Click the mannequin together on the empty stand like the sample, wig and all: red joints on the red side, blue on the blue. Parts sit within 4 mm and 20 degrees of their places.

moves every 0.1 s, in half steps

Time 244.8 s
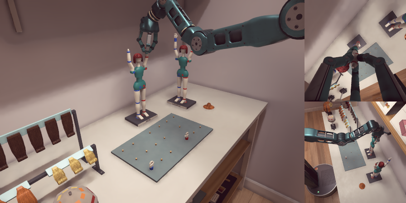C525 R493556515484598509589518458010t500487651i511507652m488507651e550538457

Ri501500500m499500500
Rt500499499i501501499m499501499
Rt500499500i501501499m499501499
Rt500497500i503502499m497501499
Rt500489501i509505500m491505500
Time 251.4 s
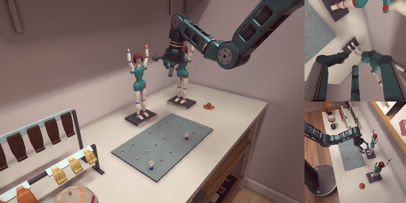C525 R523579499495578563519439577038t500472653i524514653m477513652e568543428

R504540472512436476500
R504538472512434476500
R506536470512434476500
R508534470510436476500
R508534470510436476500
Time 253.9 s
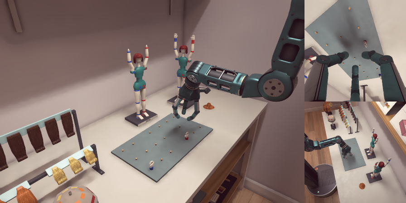C525 R534618457485599504490503401038t500472653i524514653m477513652e591557396

R510530470510436474500
R510530472510438476500
R508530476508442478500
R508532480508450480500
R506532484506460484500
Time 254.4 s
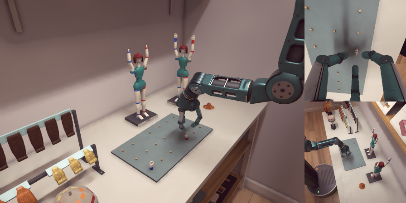C525 R536627451503600509541507409038t500472653i524514653m477513652e595558392

R504532490504478492500
R502530496
R500520500
hold
hold
hold
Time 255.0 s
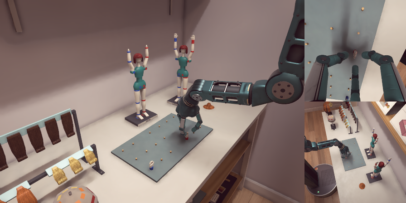C525 R537632450504599510547507412038t500472653i524514653m477513652e595558392

R502508500500494500500
R502520500500490500500
R500534500500492500500
R498538500
R500534500
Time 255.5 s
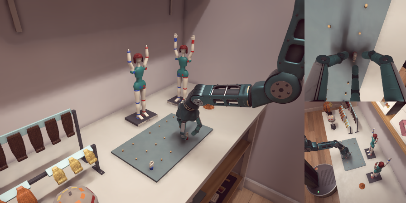C525 R537638450504599510551507414038t500472653i524514653m477513652e594558393

R500522500
R500510500
hold
hold
hold
Rt500505500i495497500m504498500
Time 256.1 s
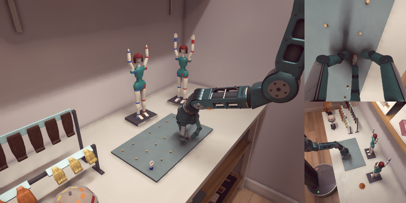C525 R537641450503599510551507414038t500472653i524514653m477513652e593557394

hold
Rt500505500i495497500m504498500
Rt500505500i495497500m504498500
Rt500505500i495497500m504498500
Rt500505500i495497500m504498500
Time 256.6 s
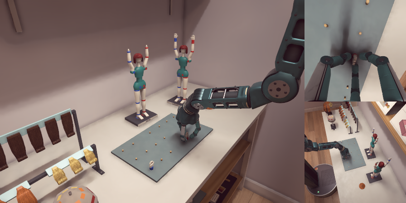C525 R537641450503599510551507414023t500480653i517510653m482510652e593557394

Rt500505500i495497500m504497500
Rt500505500i495497500m504497500
Rt500505500i495497500m504497500
Rt500503500i495497500m505497500
Rt500500499i499499499m505497500
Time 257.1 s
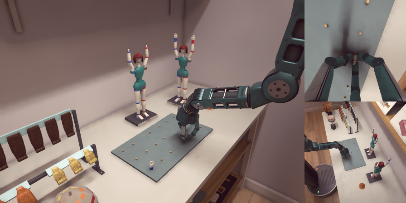C525 R537641450503599510551507414011t500486653i511507654m488507653e593557394

Rt500502499i497498498m501499499
Rt500509496i490494494m508495495
Rt500515493i482490489m514492490
Rt500518490i478487485m519489487
Rt500513494i485491491m512493493
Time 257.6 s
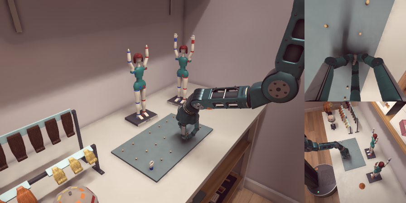C525 R537641450504599510551507414006t500487652i509505652m491505651e593557394

R500494498m510494494
R500484500t500513494i486491491m510494494
R500478500
R500474500
R500474500i486491491m510493494
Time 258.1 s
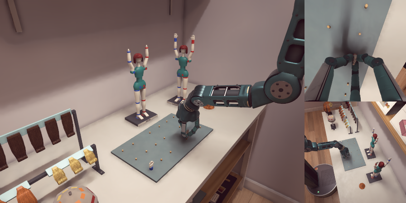C525 R537637450503599510551507414006t500487653i509505652m491505651e594558393

R500474500i486490491m510493494
R500480500i486490491m510493494
Ri486490491m510493494
Ri487490491m510493494
Ri487490491m510493494
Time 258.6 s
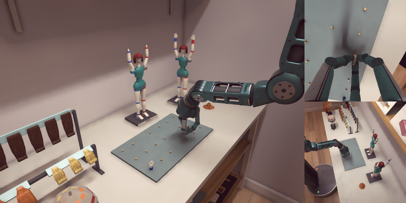C525 R537633450503599510551507414006t500487653i509505652m491505651e595558392

Ri487490491m510493494
R498488504i487490491m510493494
R492466510500500498500i487489491m510493494
R484446522502502496500i487489491m510493494
R472434534504502494500t500514493i487489491m509493494
R462426548504504492500i487489491m509493494
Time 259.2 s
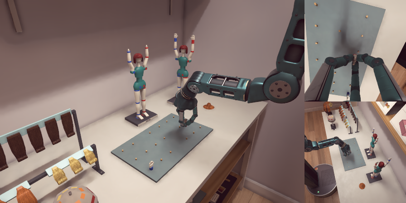C525 R534623454506599512551507414006t500487653i509505652m491505651e592557394

R452416558506504492500i487489491m509493494
R450410564506504492500i487489491m509493494
R450406564506504494500i487489491m509492494
R450404564506504494500i488488491m509492494
R450402564506504496500i488488491m509492494
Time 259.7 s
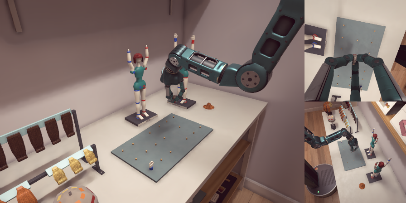C525 R522600471512598516548508413006t500487653i509505652m491505651e576553407

R450402564506504496500i488488491m509492494
R452402562i488488491m509492494
R452400562506502500500i488488491m509492494
R454400562506502500500i488488491m509492494
R456400562506500502500i488488492m508492495
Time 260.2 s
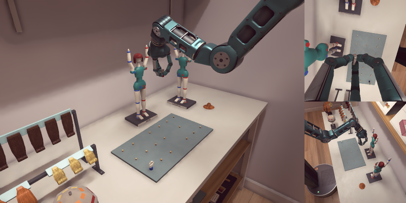C525 R509574487514597520546512412006t500487653i509505652m491505651e558542421

R456400562508500502500i488488492m508493495
R456402560508498504500i488488491m508492494
R456406560510496506500t500514492i488488491m508492494
R460418560510496508500i488488491m508492495
R462434558508494508500i488488491m508493495
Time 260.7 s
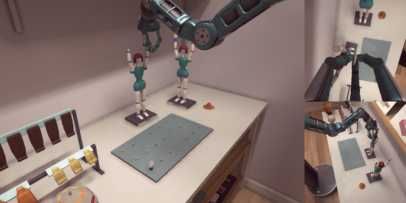C525 R498549504510596528547520414006t500487652i509505653m491505651e546525434

R468456550506494508500i488488491m508493495
R476480542504494508500t501515493i488487491m508492495
R484494528502496506500t501515492i487487490m509492494
Ri488487491m508492495
R498500502i488487491m508492495
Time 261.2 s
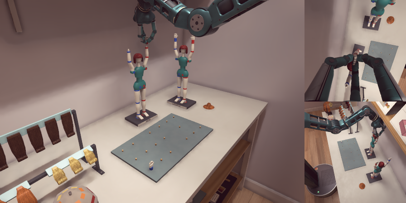C525 R493543513505595531549525416007t500487652i509505653m490506651e544518439

R500502498i488487491m508492495
Ri488487491m508492495
Ri488487491m507492495
Ri488487491m507492495
Ri488487491m507492495
Ri488487491m507492495
R500502498i488487491m507493495
Ri488487491m507493495
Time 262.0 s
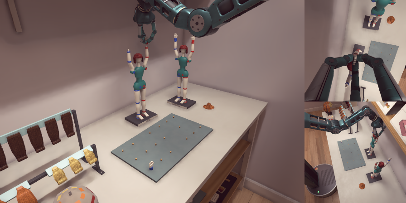C525 R493544513504595531549525416007t500487652i509505653m490506652e544518439

R500500500i488487491m507493495
Ri489487491m507493495
R500504502494498500500i489487491m507493495
R500508502488498498500t501516492i489487491m507493496
R500508502490500496500t501516492i489487491m506493496
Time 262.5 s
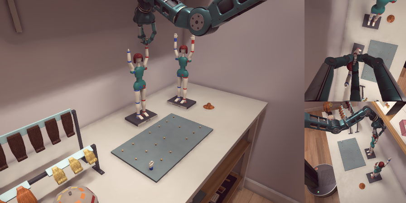C525 R493545513505596527550521416007t500487652i509505652m490506651e544516441

R500508502494500496500i489487492m506493496
R498508500i489487491m507493495
R498508500498500498500i489486491m507493495
Ri488486491m506493495
Rt501515492i489486491m506493496
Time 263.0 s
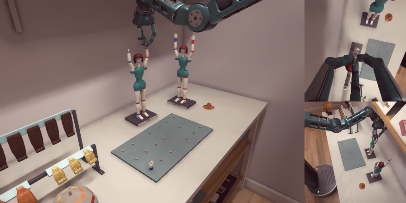C525 R492547513507597524550517415007t500487653i509505653m490506651e543514442

Rt501515492i489486491m506493496
Ri489486491m506493496
R500502500t501516491i489486491m506493496
R500508500t501516491i489486491m506493496
R500516500t501515491i489486491m506493496
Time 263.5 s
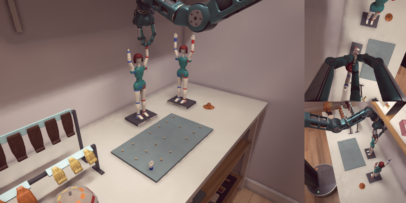C525 R492547513507597524550517415007t500487652i509505652m490506651e543514442

R500520500t501514492i489486491m506493496
R500524498t501515492i487485490m508491495
Rt501517491i485484489m510490494
Rt501519490i484483487m512489492
Ri484483487m511489492
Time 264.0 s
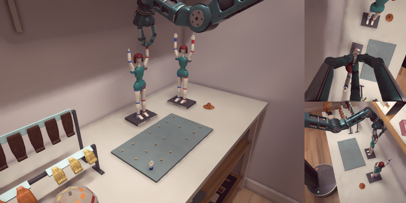C525 R493547513506597525550519416006t500487652i509505652m491505651e543515441

Ri484483487m511489492
Rt501519490i484483488m511489493
R500520498t501519490i484483488m511489493
R500508500t501519490i484483488m510489493
R498494500t501519489i484483487m511489492
R498492500t501519489i484483487m511489492
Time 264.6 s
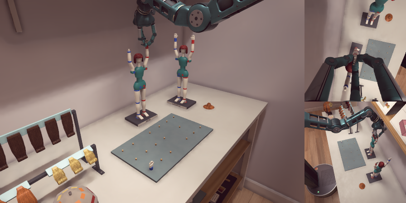C525 R493547513507597524550517415006t500487652i509505652m491505651e543514442

Rt501517491i487484490m507491495
Rt501518490i485483488m510490493
Rt501519489i484482487m511489492
Rt501519489i484482487m511489492
Rt501519489i485482487m511489492
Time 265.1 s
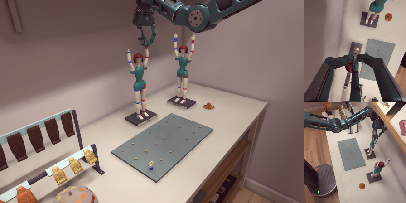C525 R493547513507597523550517415006t500487652i509505652m491505652e543514441

Rt501513493i489490492m507493495
R500494500t500503499i498497499m502498499
Rt500499500i501500500m499500500
Rt500499500i501501500m499501500
Rt500499499i501501499m498501499
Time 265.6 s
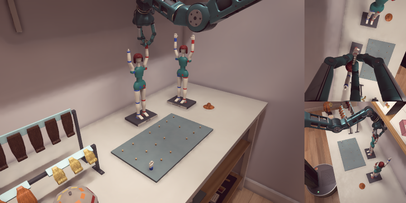C525 R492546513507597524550517415010t500485653i511506653m489506652e543514442

Rt500498499i502501499m498501499
Rt500494499i507504500m494503500
Rt500488499i512507500m488507500
Rt500489500i512507501
Rt500494500
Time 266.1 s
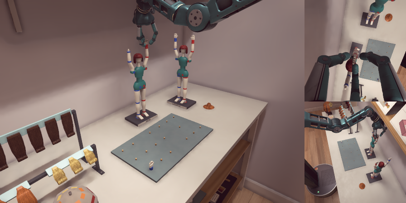C525 R492546513507597524550517415033t500474652i520512652m479512652e543514442

Ri504502500
Rm499501501
R500496500502500504500
R502482500510500512500
R502468492518500522500
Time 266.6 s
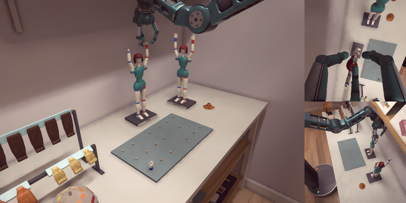C525 R492545514503596527550522416039t500472652i524514652m476514653e544516441

R500462472524496528500
R494470448522492526500
R485506416510488512500
R481544396498484498500
R485572390492484490500
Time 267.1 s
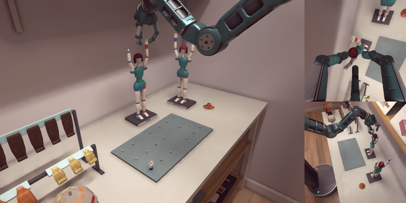C525 R490543498486592538552539424039t500472652i524514652m476514653e550533428

R491582394488484490500
R497588398486484488500
R501588402486484488500
R503590402488484490500
R503592400488484490500
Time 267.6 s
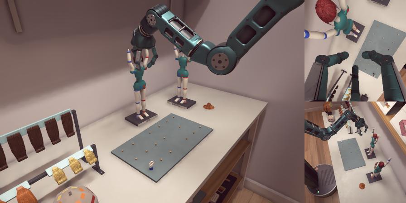C525 R489565471491596526565526429039t500472652i524514652m476514653e557544414

R505592400486482492500
R507592402486482492500
R509592402486482494500
R511590402488482494500
R513590402488482496500
